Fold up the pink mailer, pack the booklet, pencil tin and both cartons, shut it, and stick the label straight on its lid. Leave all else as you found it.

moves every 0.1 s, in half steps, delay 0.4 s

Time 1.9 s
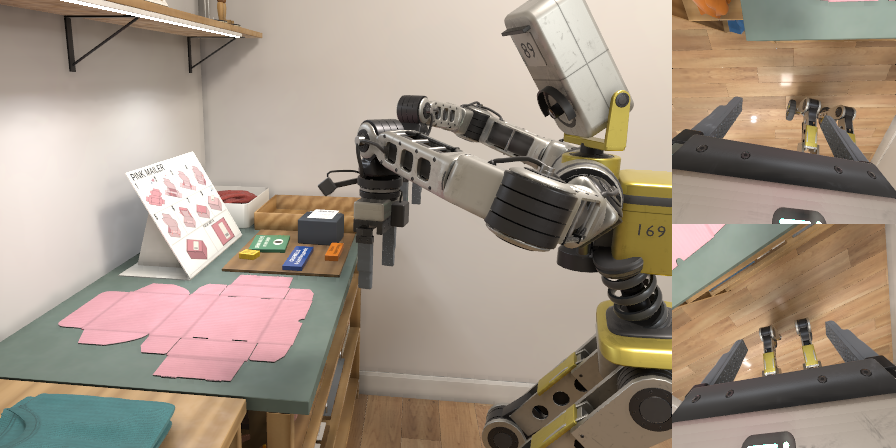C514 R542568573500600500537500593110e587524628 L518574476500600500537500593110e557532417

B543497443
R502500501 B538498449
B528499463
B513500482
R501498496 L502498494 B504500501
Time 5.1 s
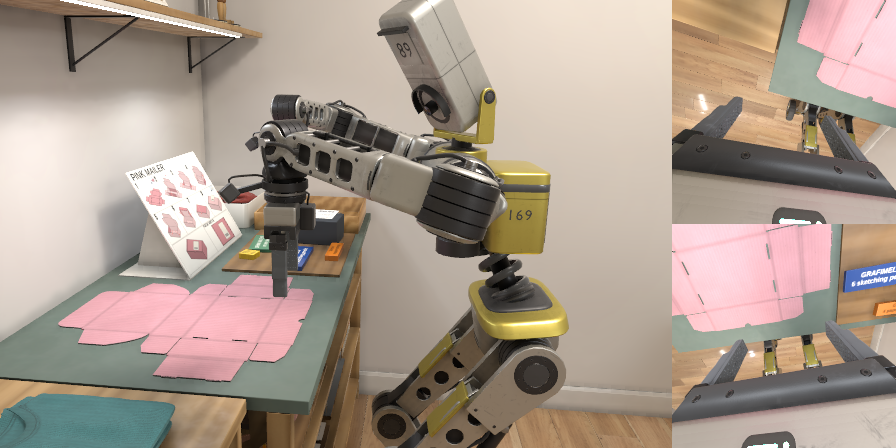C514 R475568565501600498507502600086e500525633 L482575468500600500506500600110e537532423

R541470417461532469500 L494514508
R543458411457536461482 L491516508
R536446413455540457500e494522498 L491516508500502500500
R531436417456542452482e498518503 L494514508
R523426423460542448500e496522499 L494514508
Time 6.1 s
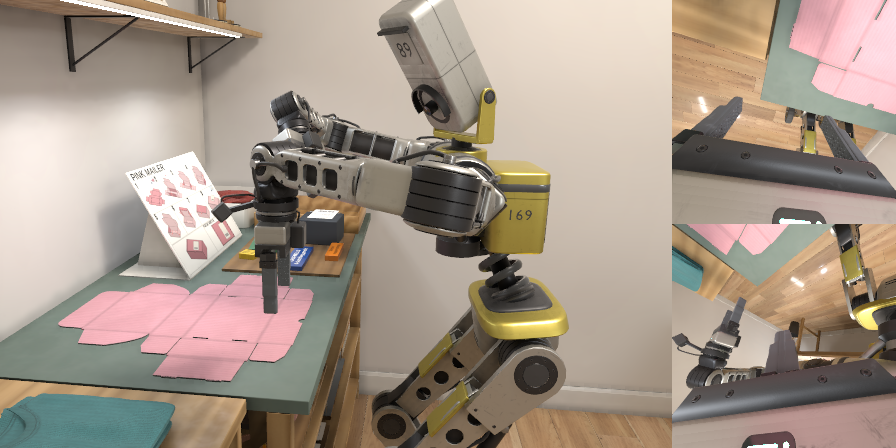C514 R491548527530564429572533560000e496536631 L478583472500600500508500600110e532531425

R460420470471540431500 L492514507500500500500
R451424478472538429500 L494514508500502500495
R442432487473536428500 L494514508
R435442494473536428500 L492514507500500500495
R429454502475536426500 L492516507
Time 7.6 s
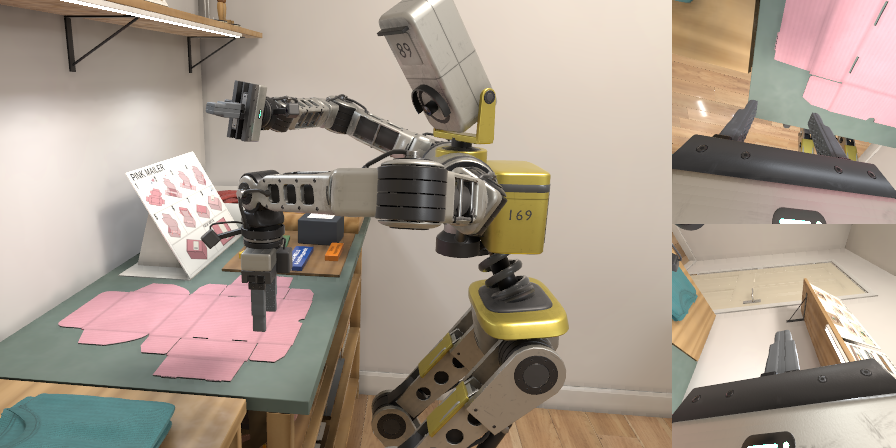C514 R436514524442493419502400507000e502517632 L472595478500600500510500599072e523531429

R454606576479548437500e507468459 L493512505
R468606575482548439500e495494471 L495512506500500500495
R483618579481552434500e480534499 L495512506
R501632582478558428500e474554510 L494512508500500500495
R521636583479560427500e478550505 L493514509
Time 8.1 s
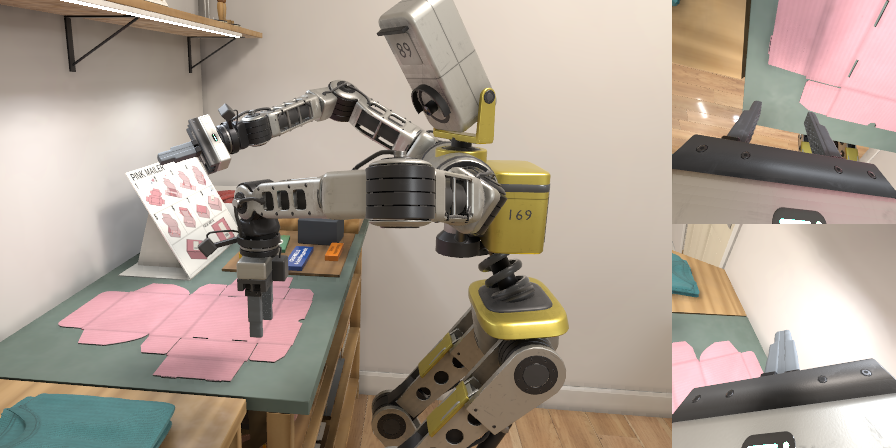C514 R409543548417531453448428546000e503509623 L470599480500600500511500599061e520531431

R540628578483562428500e482544501 L492516507500502500495
R558616572486562428500e483540499 L492514507
R567606564488560432500e484540497 L494514508500502503494
R569590555493556438500 L494516508
R565574547495550445500 L494516508500500500460
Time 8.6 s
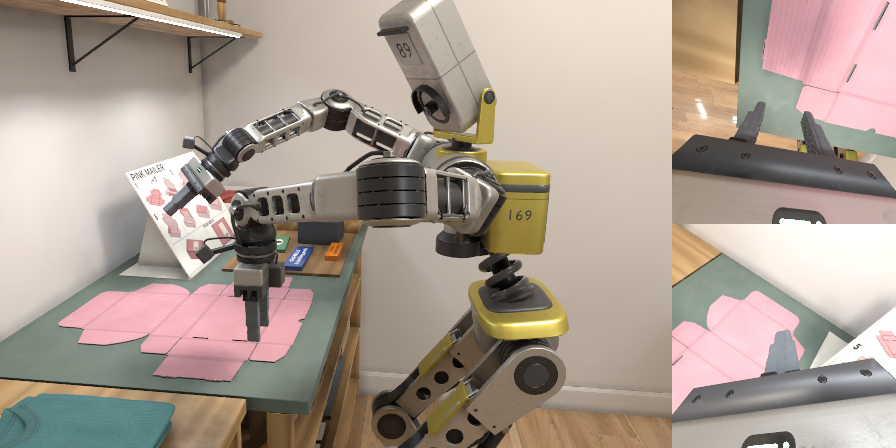C514 R409577570435575484452476585000e498520624 L468603482501600500511500599046e517531433

R556560539498542455500 L492512507
R542548534500534464500 L493510505
R528530522502522476500 L498506503
R516516512503512487500 L499504502
R506506505501506496500
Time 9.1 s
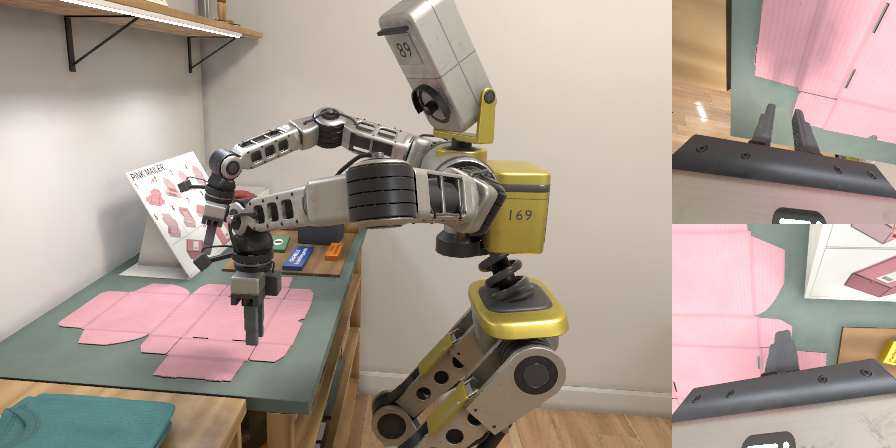C514 R427602586484599498497501600000e495531624 L466607484500600500512500599000e514532435

hold
R500500500
hold
hold
R500532500 L500516500
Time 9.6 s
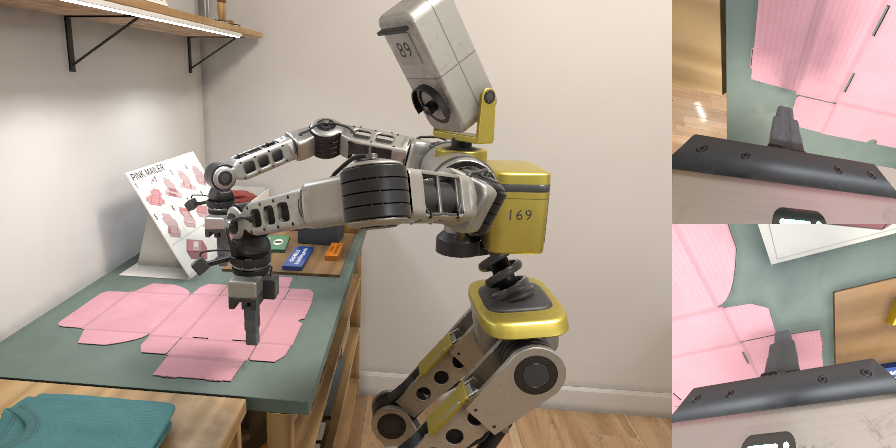C514 R432608590500600500513500599000e494534623 L465608485500600500512500599000e513532435

R500562500e492528488 L500534500
R501560498 L500540500e492530501
R500538500500500500500 L501536498
R500520500 L501522498
L500508500500502500500
hold
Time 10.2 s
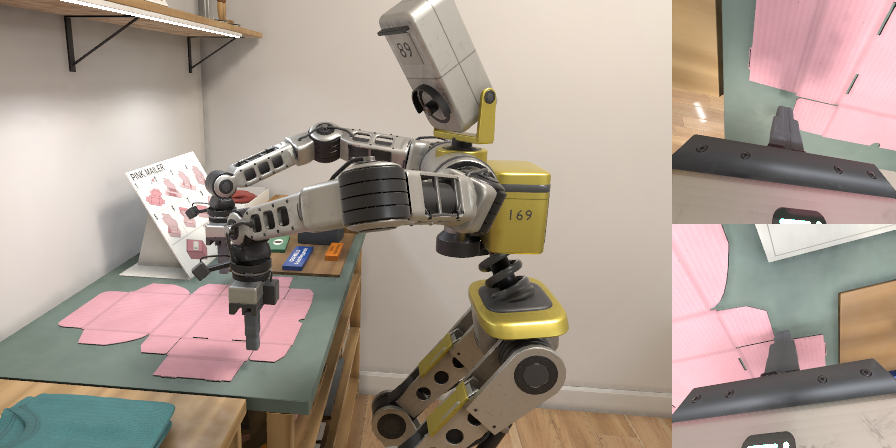C514 R432617590500600500513500599000e493539622 L465613485500600500512500599000e512536436

hold
R500502500 L500508500
R501500498 L497516500
R506500492 L494514508
R512500484 L491506511
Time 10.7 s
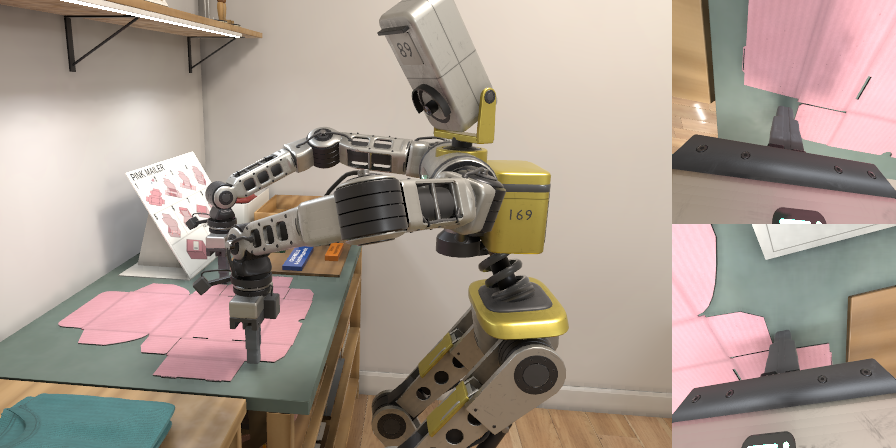C514 R433620590500600500513500599000e493540621 L466617485500600500513500599000e512537436

R533500478500504500500 L501500493500504500500
R550500473500510500500e509488527 L512500472500510500500
R558500469500512500500 L518500461500510500500
R554498474500510500500 L518498461500510500500
R529486490 L515486468
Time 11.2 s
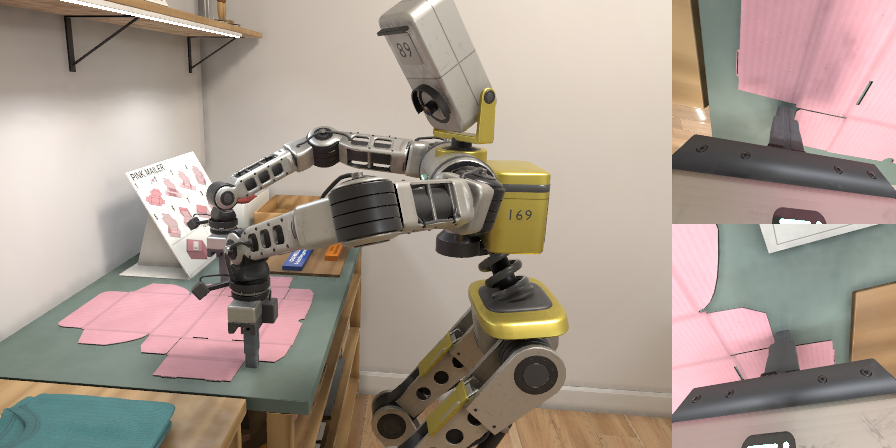C514 R435620587500600500513500599000e493538622 L464620486500600500514500599000e511538436

R501476508498502499500 L510476488500502500500
R491482511 L484472539e474480520
R493494505 L460474586500500500540e427474557
R493502505 L451484609498500499540e412482575
R495502503 L453496613500500500540e416488586
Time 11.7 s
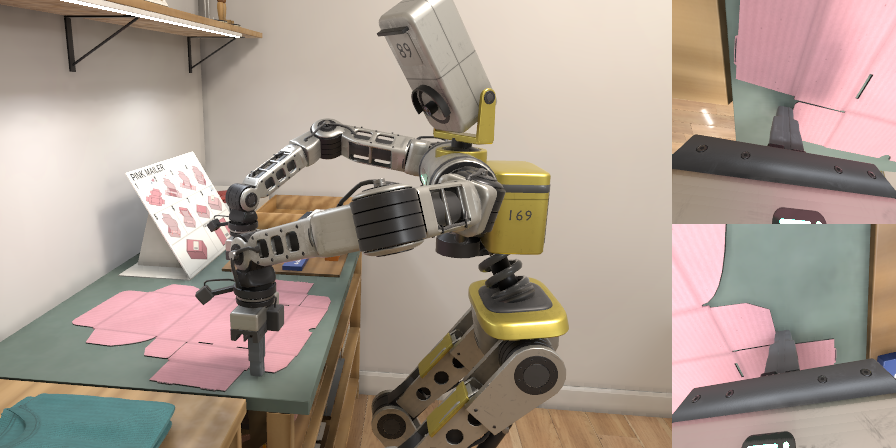C514 R446618582499600500521500598000e495534628 L469618477500600500521500598000e519539430

R496502502 L454504615502500501540
R493500502 L458508607502500501540
R493500502 L475520567500500500530
R496502502 L491528521
L498530499
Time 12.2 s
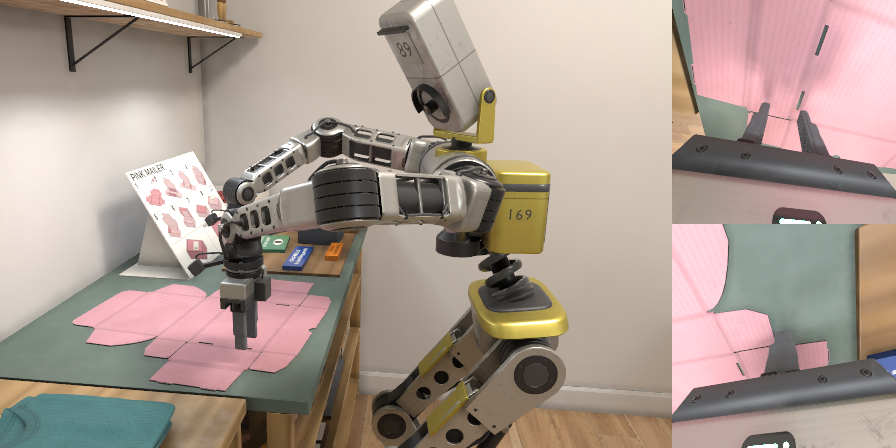C514 R444617584500600500521500598000e495534628 L458613502500600499521500598055e498535451

L500530497
L500518500
hold
R497502500 L501518498
hold
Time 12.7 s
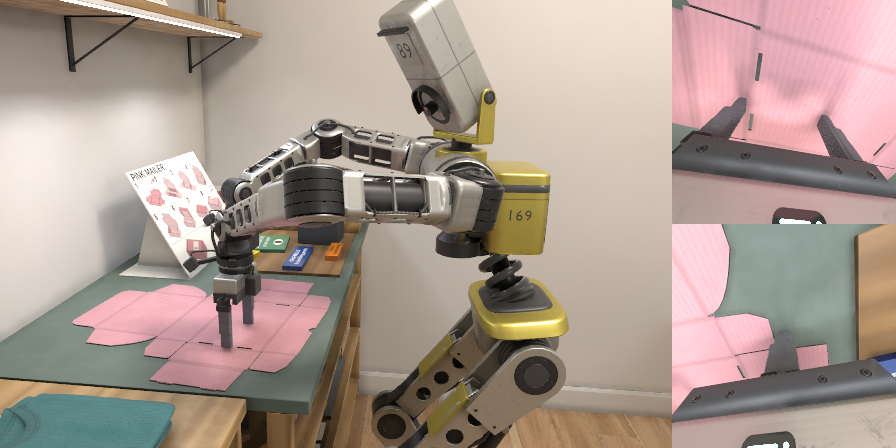C514 R443617584500600500521500598000e495535627 L454619513500600500521500598100e493538459

R498502499
R496514499500502500500
R494522498500506500500
R495518491
R493504484
R494486485
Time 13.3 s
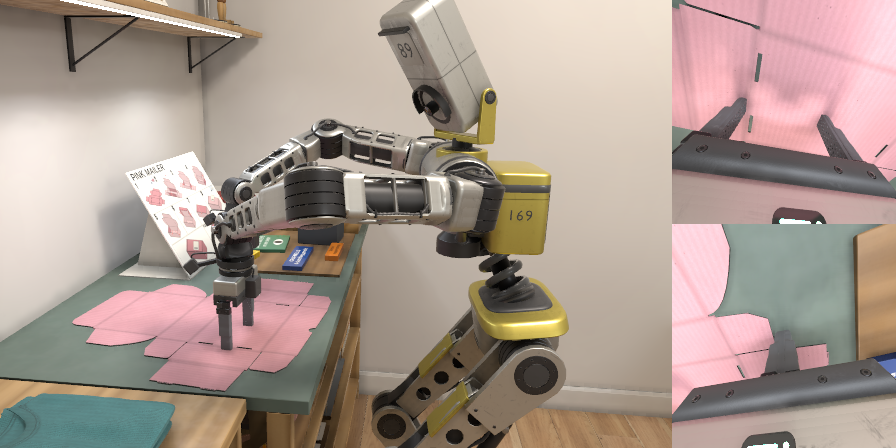C514 R443617584500600500521500598000e495536627 L454619513500600500521500598100e493539459

R498472490
R496462486e501476493
R495458481e500474487
R493458471
R490462464
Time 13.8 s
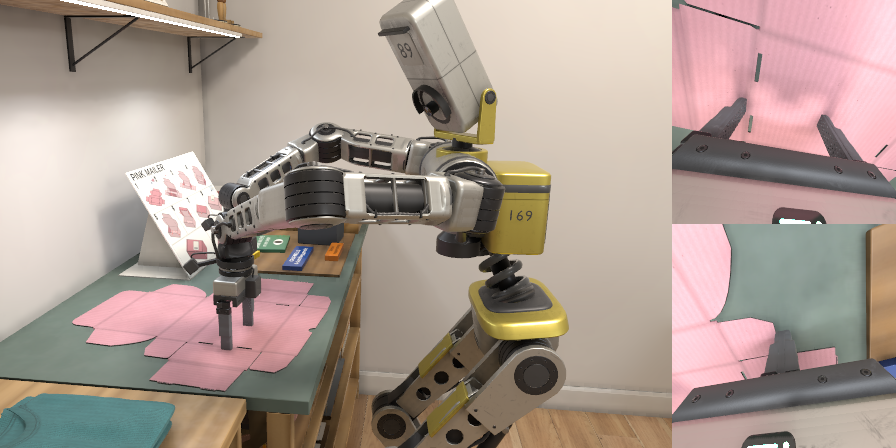C514 R442618582500600500524500597000e494536625 L454619513500600500521500598100e493539458

R489472456
R489484453
R487500446
R487514443
R487526446
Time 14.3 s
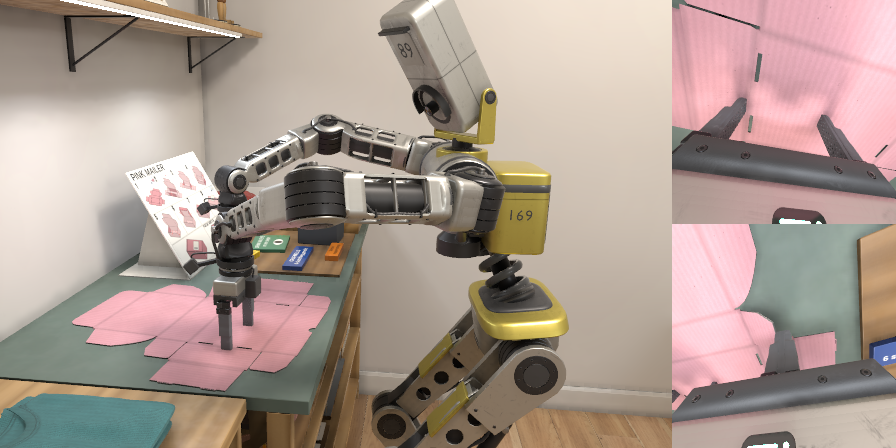C514 R441606577500600500524500597000e494531620 L454619513500600500521500598100e493539459

R486520450
R488520454
R488528457500500500500e498522448
R491534467
R493536477
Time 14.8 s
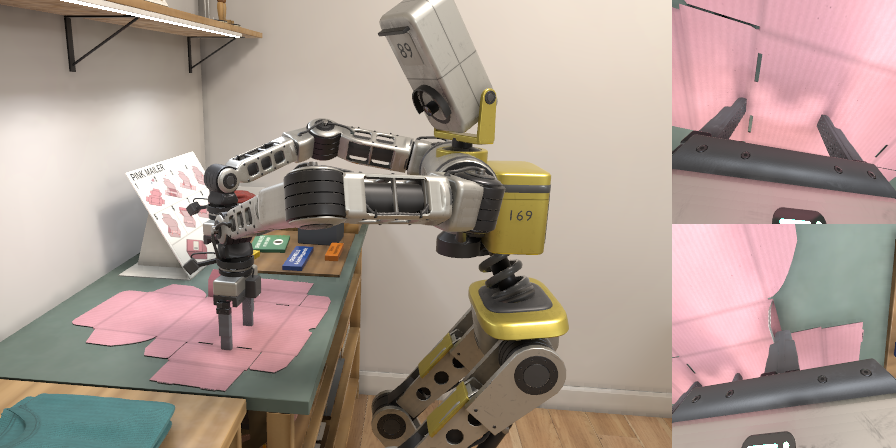C514 R438606563500600500524500597000e491536607 L454619513500600500521500598100e493539459

R494536485
R495532491
R498520496
R499502502
R502468514
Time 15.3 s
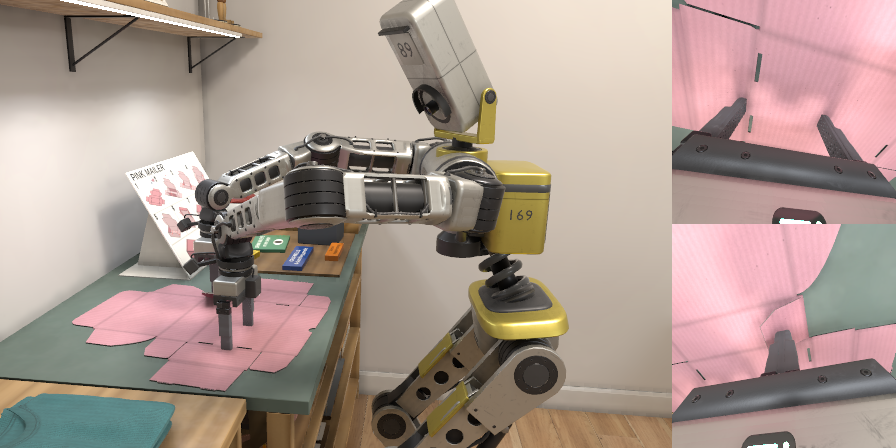C514 R435614554500600500524500597000e491543596 L454619513500600500521500598100e493538459

R505432529
R507416542e505434555
R514426552e508436560
R540460568e516444589
R567494577e525454607
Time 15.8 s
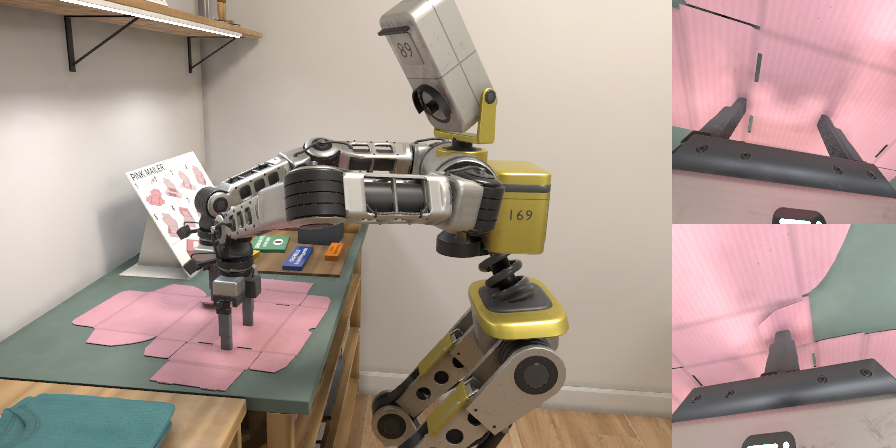C514 R436612555500600500524500597000e491539600 L454619513500600500521500598100e493538459

R587512562e529466598
R597520539e530472575
R606526518e527474552
R613532503e521480535
R615534494e515484522
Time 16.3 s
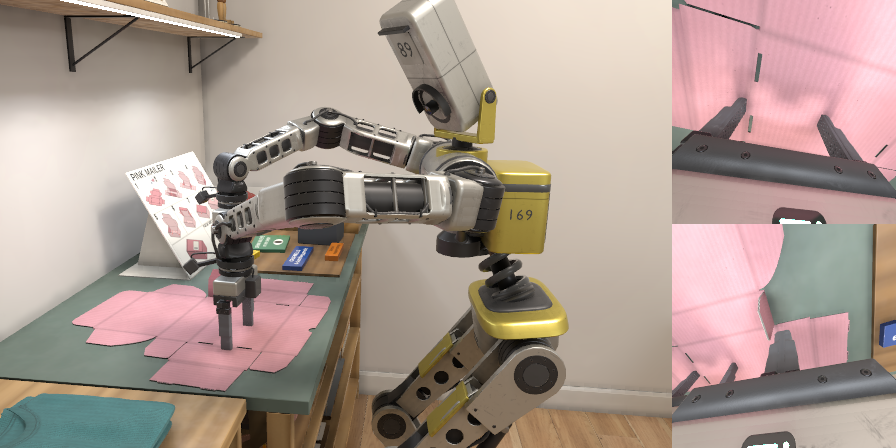C514 R447600572499600500524500597000e497524624 L454619513500600500521500598100e493538459

R613536493e510488510
R600548493e500498497
R582556491e490510484
R546538493
R514512498
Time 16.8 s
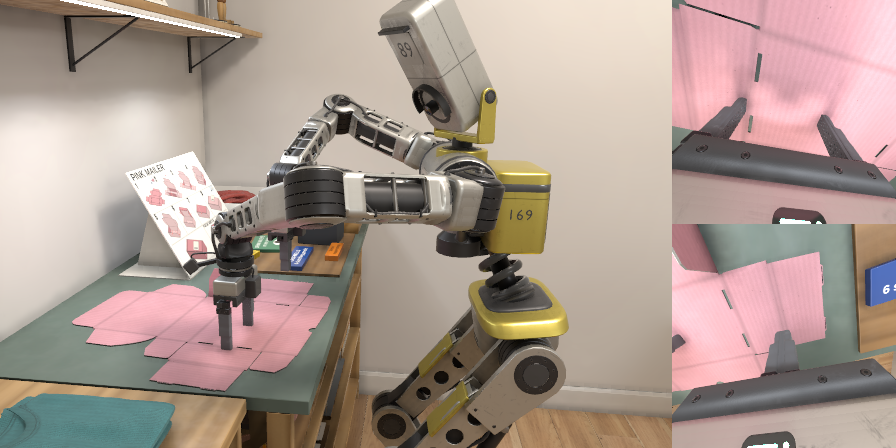C514 R478608574499600500524500597000e502519634 L454619513500600500521500598100e493538459

R500502500
hold
hold
hold
hold
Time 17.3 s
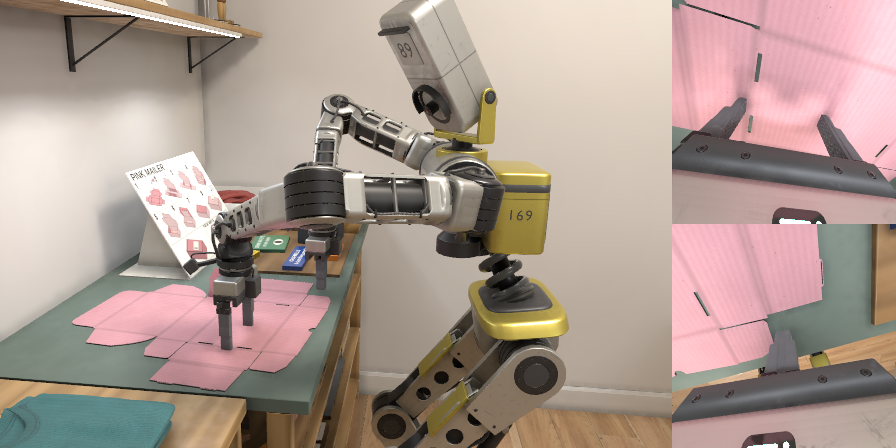C514 R493616573500600500524500597000e501520631 L454619513500600500521500598100e493538459

R496502499
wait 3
R498514499
R497524495
R496518486
R495504481
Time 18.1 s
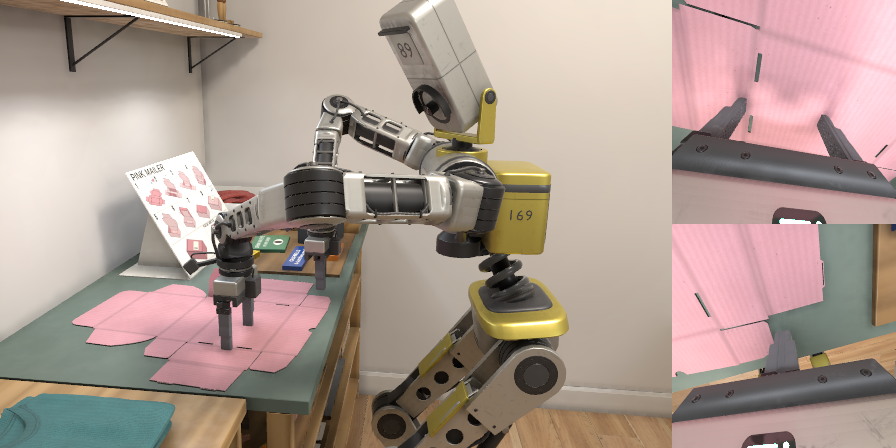C514 R492617573500600500524500597000e501520631 L454619513500600500521500598100e493538459

R494486485
R495472491
R494462485
R493458479
R490458471e506476489
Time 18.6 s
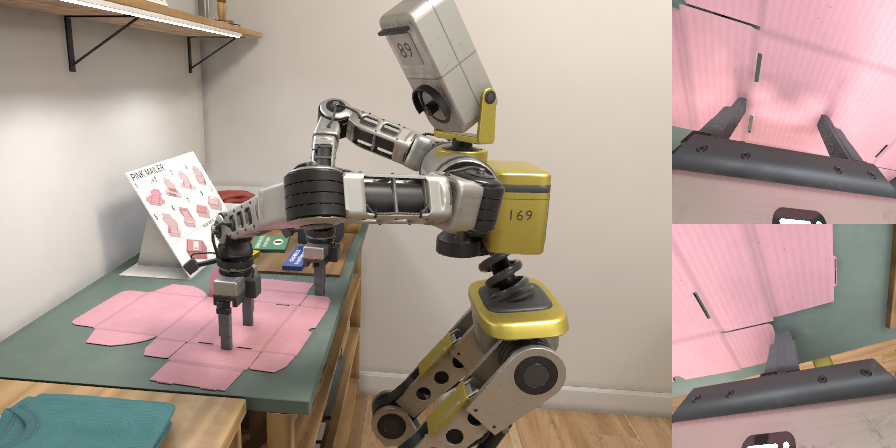C514 R492619570500600501524499597000e499522628 L454619513500600500521500598100e493538459

R488462464
R487472456
R486484453
R486500448
R484514443
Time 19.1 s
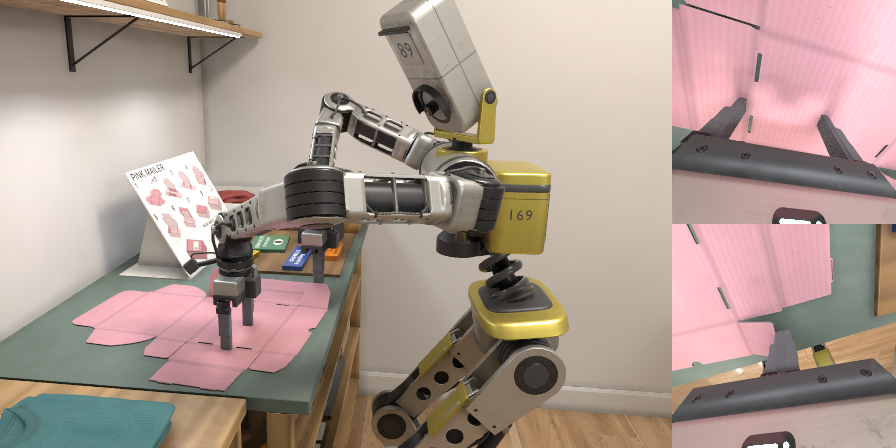C514 R491609566500600501524499597000e500517626 L454619513500600500521500598100e493538459

R484516446
R486512450e489510453
R488520454e491512454
R490528458
R492534468
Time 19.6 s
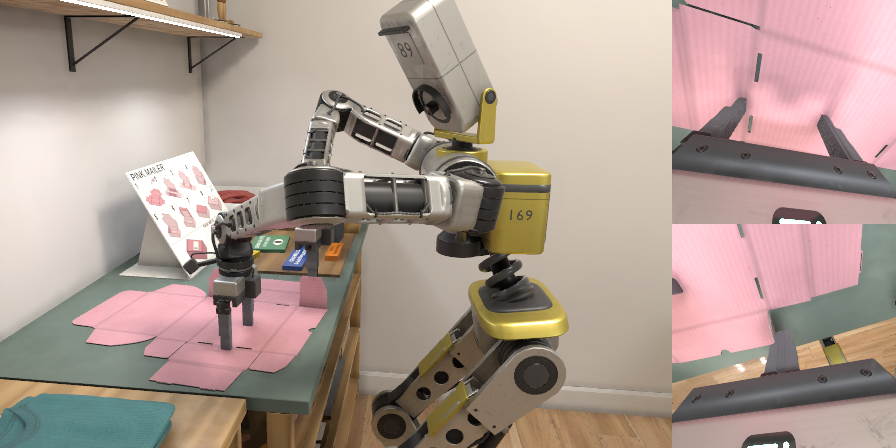C514 R487606553500600500524500597000e497519615 L454619513500600500521500598100e493538459

R493534477
R494534485
R496532492
R497520498
R499502502 L500514497
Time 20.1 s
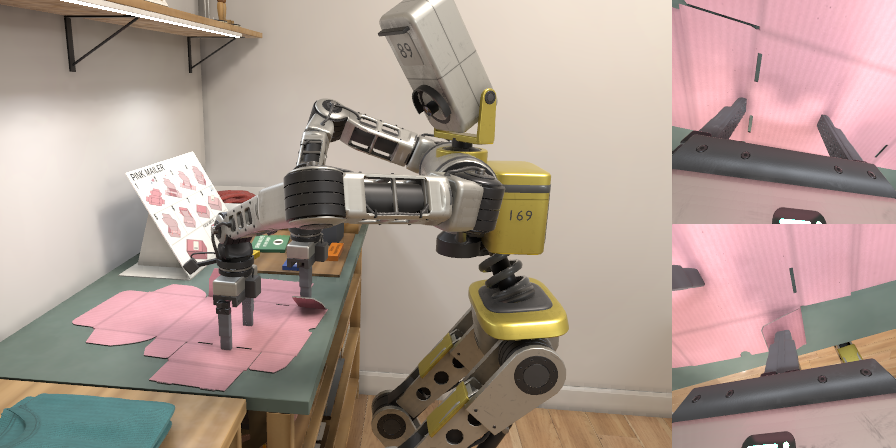C514 R485613543500600500524500597000e494524604 L454619513500600500521500598100e493538459

R502468514 L488492490
R505432529e516452538 L474470482
R510416542e523442552 L463458476
R506424543e523454554 L458464469502502501500
R468456515e507488521 L454480461500502500500
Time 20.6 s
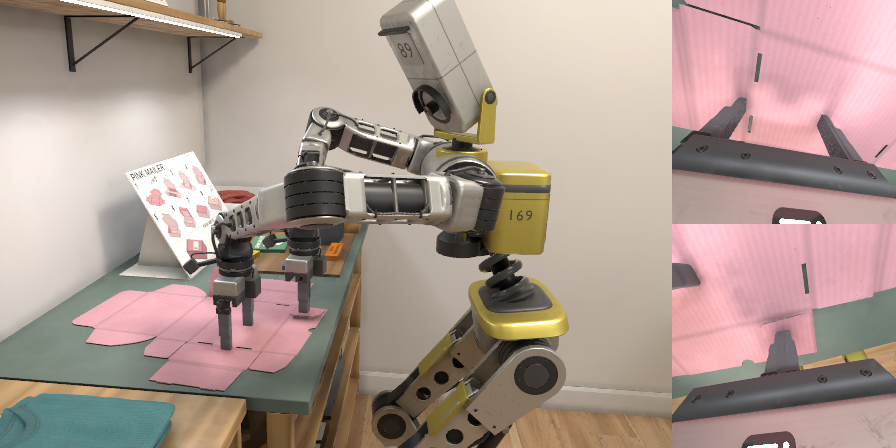C514 R485617541500600500524500597000e494525605 L454619513500600500521500598100e493538459

R429488479501500498524e489518478 L453488457500502500484
R415508463e482534455 L449496454
R416516464500500500540 L448498453500500500478
R427532473500500500532 L447500455
R438552478499500502540 L447502455499502502478
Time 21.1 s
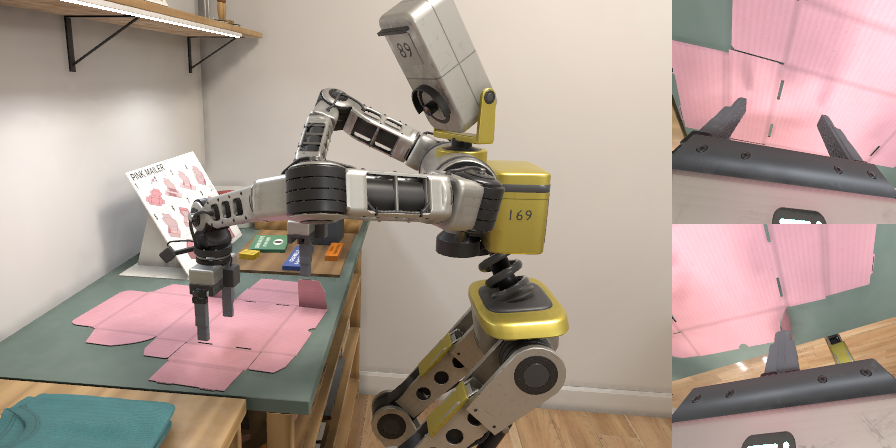C514 R481599548500600500524500597000e496518612 L442611505500600500522500597094e493537458

R453574485500498503540 L450506457
R469582493500498503514 L453512463500500500460
R484568497e494542482 L458528472
R494544498e497522485 L465536483
R500522500 L479524491
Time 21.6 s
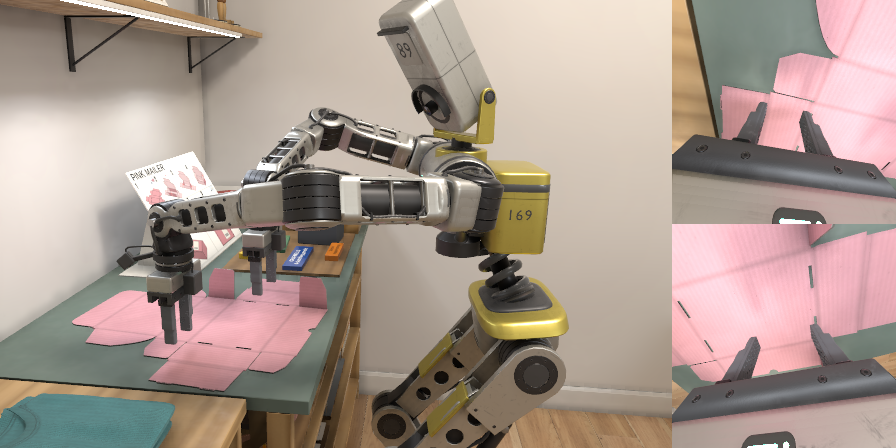C514 R461608541501600500524500597096e492532600 L428610492500600500523500597040e491541462

L493510497499500502500
hold
hold
hold
hold
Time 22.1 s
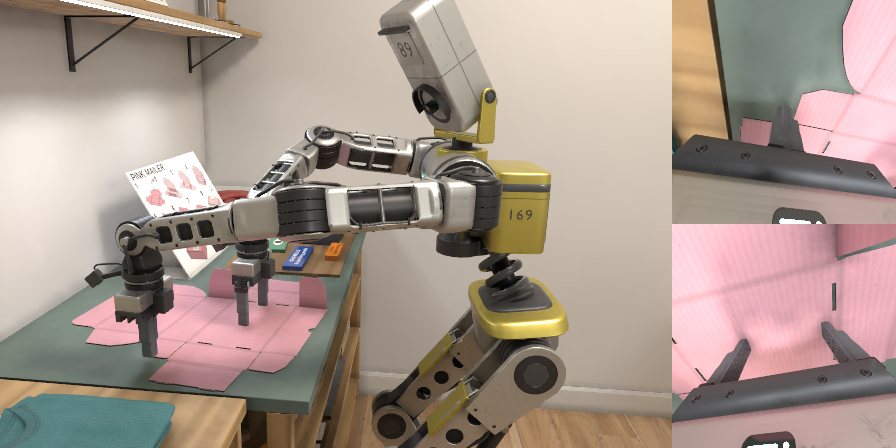C514 R458619540499600500523500597099e491537598 L419616487500600501523499597000e487547470

L497502500
L496502502
hold
hold
hold
L499514502500502500500
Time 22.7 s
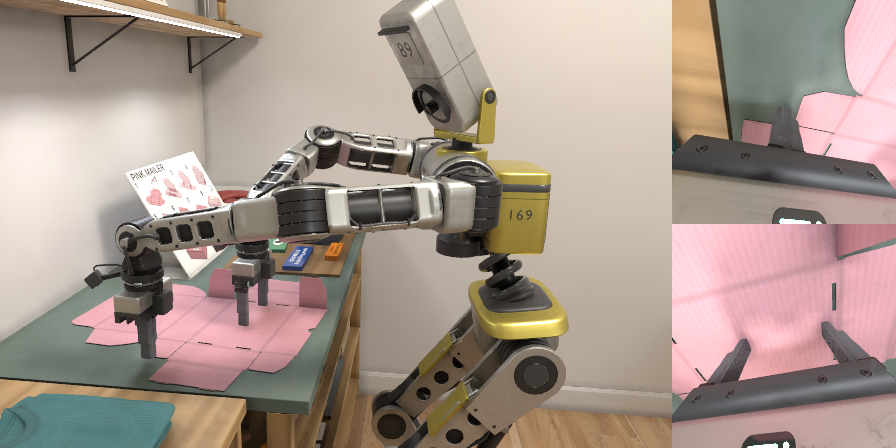C514 R458619540499600500523500597099e491537598 L419616487500600500523500597000e487548470

L498526506
L500520513
L502504517
L502488514
L499474507e498478499
L501462511e498472499
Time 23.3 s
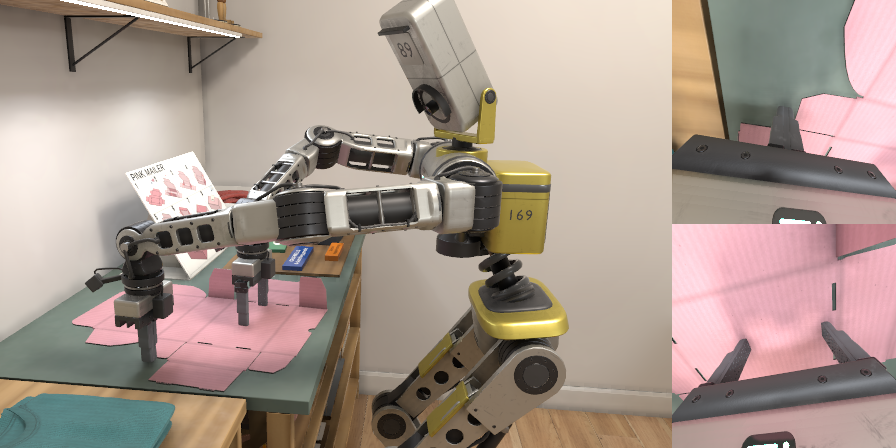C514 R458619540499600500523500597099e491537598 L419620488500600500524500597000e487549471

L503458518e500472497
L504460527
L505462535
L507472542
L508486547
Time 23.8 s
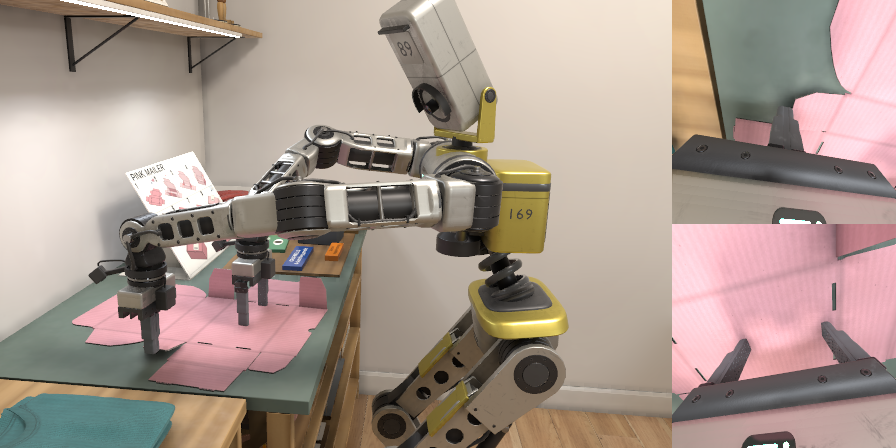C514 R458619540499600500523500597099e491537598 L419613491500600500524501597000e487544471

L512500553
L512512558
L510516552
L510516549
L509522546e495500522
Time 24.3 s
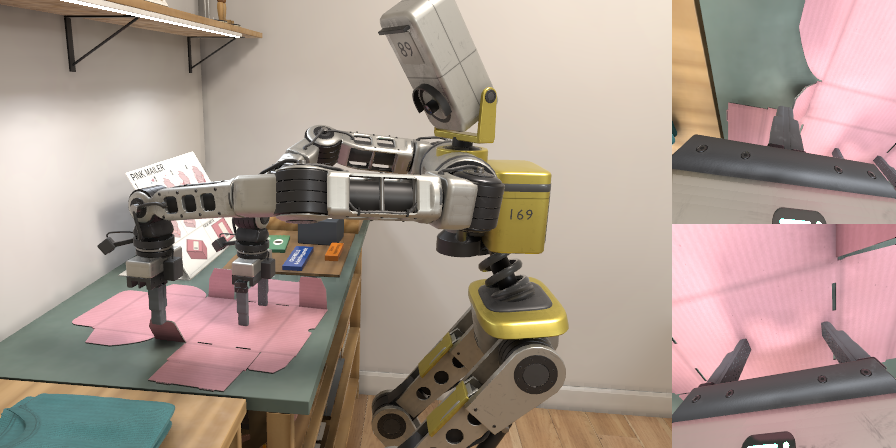C514 R458619540499600500523500597099e491537598 L422604500499600499524501597000e487540473

L509530540
L505532532
L504536524
L503536515
L501532508
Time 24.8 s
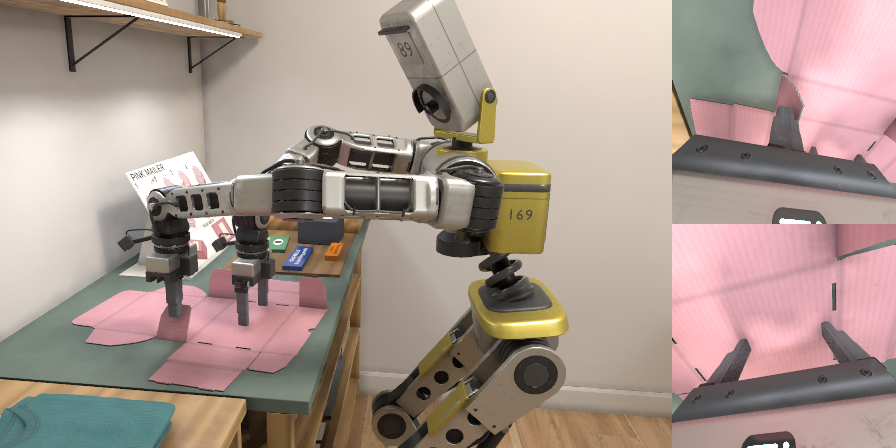C514 R458619540499600500523500597099e491537598 L425609514500600500524500597000e486541478

L500520503
L498502499
L496470486
L493432471
L488416457
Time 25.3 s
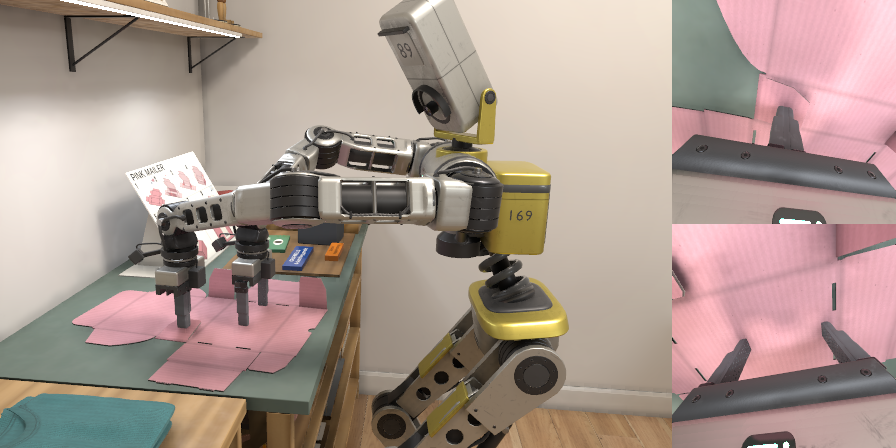C514 R458619540499600500523500597099e491537598 L426617519500600500524500597000e485545481

L490426446e514458470
L505460420
L526494400
L551514405
L568520421
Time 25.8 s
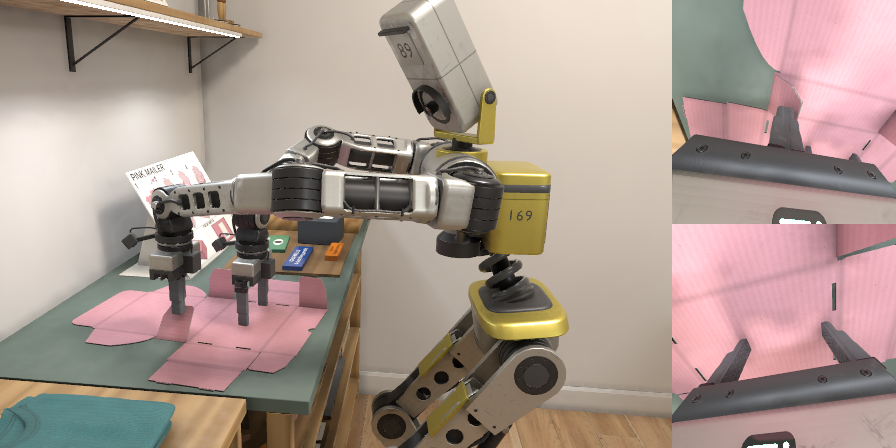C514 R458619540499600500523500597099e491537598 L425603512499600500524500597000e487537475

L587524436e561494408
L599530446e569494414
L604532453
L602536456
L594548463
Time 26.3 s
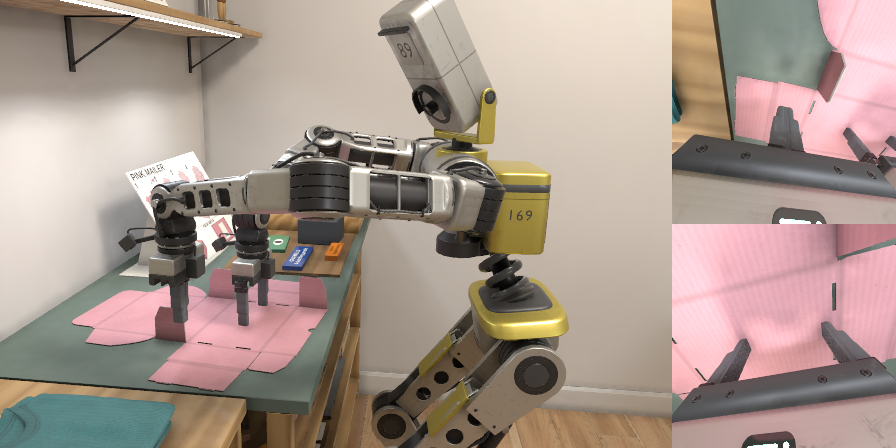C514 R458619540499600500523500597099e491537598 L437603488499600500524500597000e500535449

L579556471
L544538484
L512514494
hold
hold
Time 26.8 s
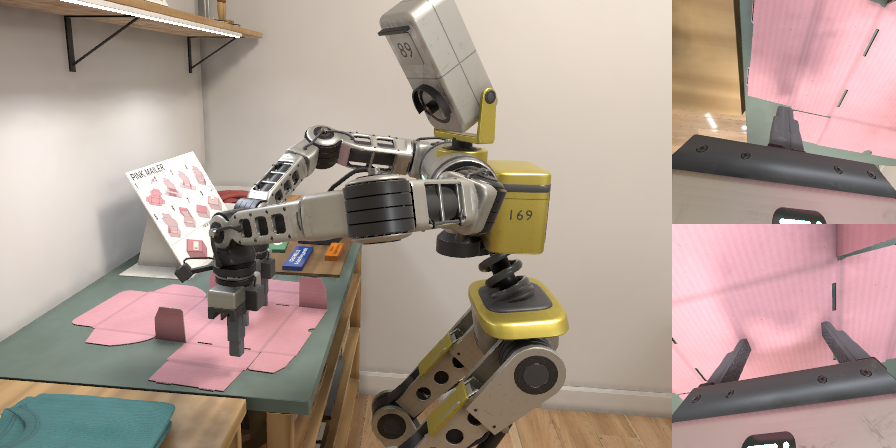C514 R458619540499600500523500597099e491537598 L464613476499600500524500597000e519539430

L499514504
L499524507
L503518512
L503504518e488494508
L502488514e492490507
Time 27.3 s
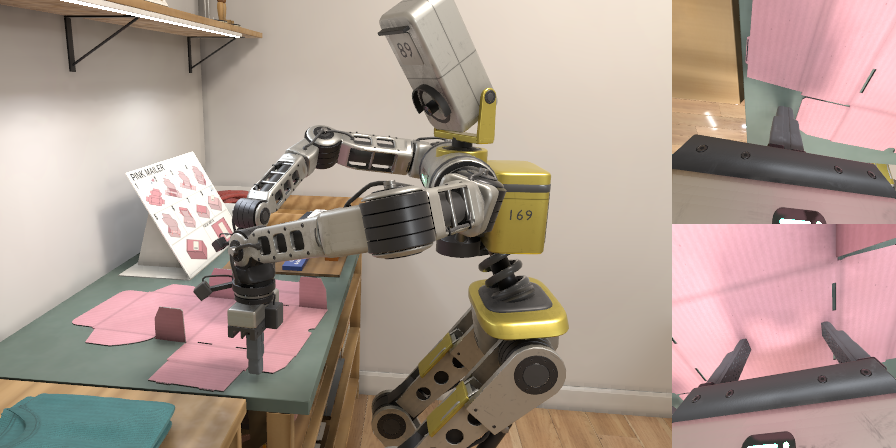C514 R458619540499600500523500597099e491537598 L468617475500600500524500597000e520540430

L499472507e503490500
L500462513e502488501
L502458517
L504458527
L507462533
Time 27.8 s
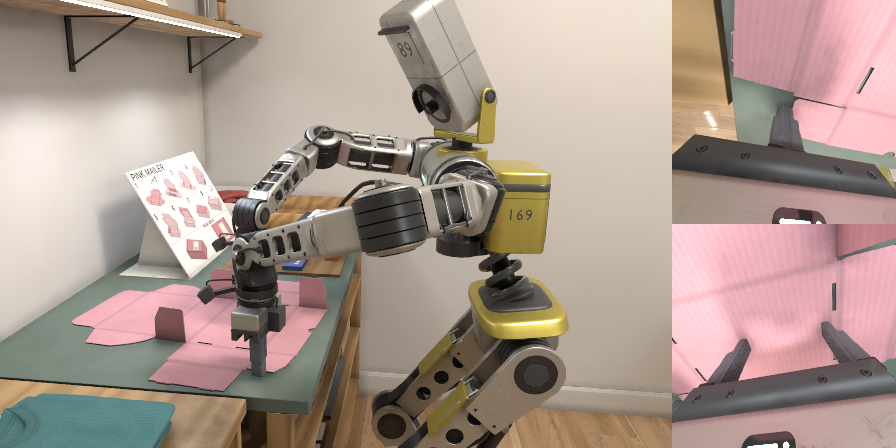C514 R458619540499600500523500597099e491537598 L469618478500600500524501597000e518539431

L506472541
L508484547
L510500552
L510506552
L510510552e471492523
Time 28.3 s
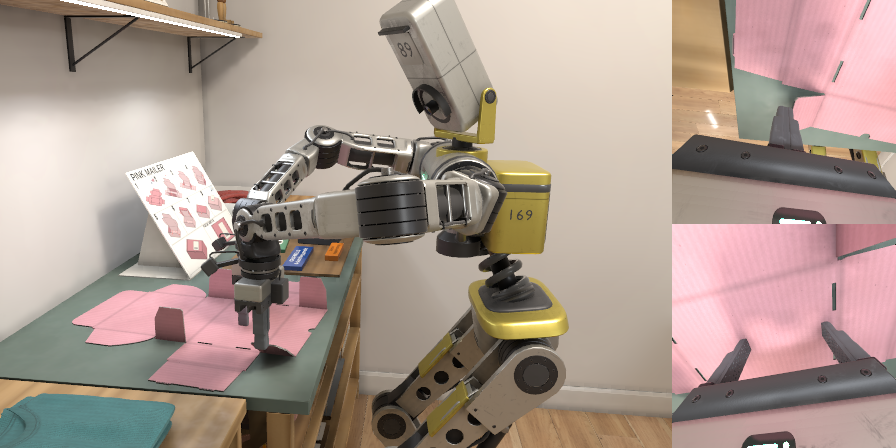C514 R458619540499600500523500597099e491537598 L470607483500600499524501597000e517535432

L510514549e470490527
L509520546
L509528540
L506534531
L505536522
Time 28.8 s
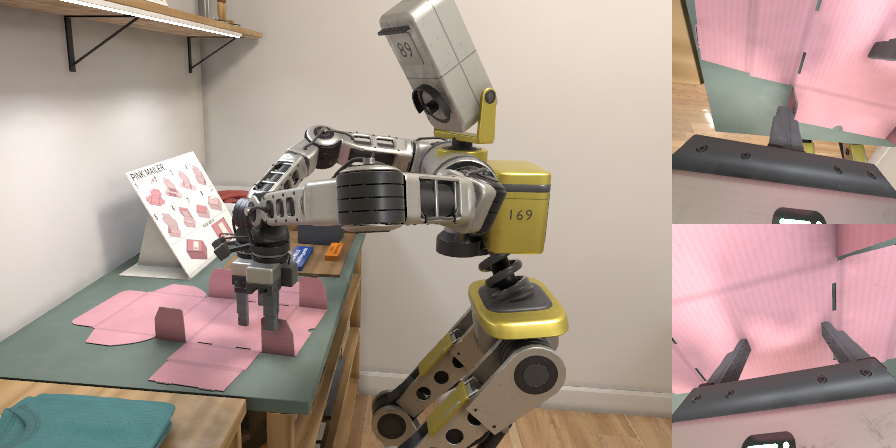C514 R458619540499600500523500597099e491537598 L473607497500600500524500597000e509533439

L503534515
L501532508
L499520504
L499508502
hold
